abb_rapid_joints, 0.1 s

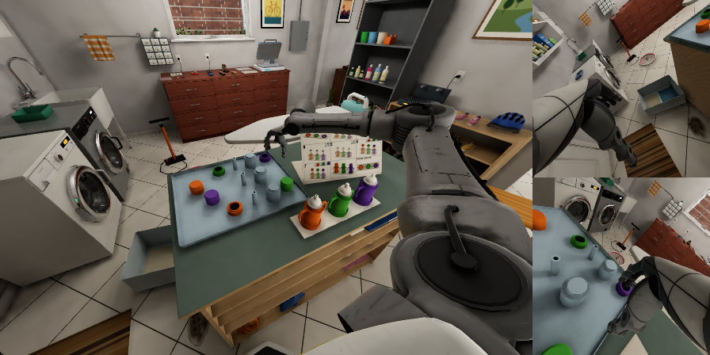R joints 70 74 -76 92 81 -42 23, 744 -399 133, 0 3 -100, 96 29 1, 79, tips 11 3 134, 26 98 135, 7 99 135, -11 44 71. L joints -14 73 42 134 78 -90 28, 425 524 251, 0 0 -100, -100 0 0, 104, tips 9 10 133, 25 -112 135, 6 -113 135, -11 -113 131. Torso joints 726. Base. Head -27 40. Camera 130 -38 574, 68 -35 -65, -45 -89 0
T_ROB_R: MoveAbsJ [70.3,74.1,-76.0,92.2,81.1,-41.9,22.8], vmax, fine, tool0;
T_ROB_R: g_MoveTo 79.1;
T_ROB_R: Set_thumb [10.9,3.3,133.6];
T_ROB_R: Set_index [25.6,98.4,135.3];
T_ROB_R: Set_middle [6.6,98.9,135.0];
T_ROB_R: Set_ring [-10.6,43.6,71.2];
T_ROB_L: MoveAbsJ [-13.8,72.6,42.2,133.9,77.9,-89.7,28.2], vmax, fine, tool0;
T_ROB_L: g_MoveTo 103.7;
T_ROB_L: Set_thumb [8.8,9.9,133.1];
T_ROB_L: Set_index [24.9,-112.5,134.8];
T_ROB_L: Set_middle [6.5,-112.6,135.3];
T_ROB_L: Set_ring [-11.4,-113.3,131.3];
Set_torso [725.5];
Set_base [0.0,0.0,0.0];
Set_head [-27.0,40.1];

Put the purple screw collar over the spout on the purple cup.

T_ROB_R: MoveAbsJ [72.1,64.3,-77.2,79.2,71.5,-46.0,37.0], vmax, fine, tool0;
T_ROB_R: g_MoveTo 79.4;
T_ROB_R: Set_thumb [10.8,3.0,133.9];
T_ROB_R: Set_index [25.6,98.8,135.2];
T_ROB_R: Set_middle [6.6,99.1,135.1];
T_ROB_R: Set_ring [-10.6,43.4,70.8];
T_ROB_L: MoveAbsJ [-13.8,72.6,42.2,133.9,78.0,-89.7,28.2], vmax, fine, tool0;
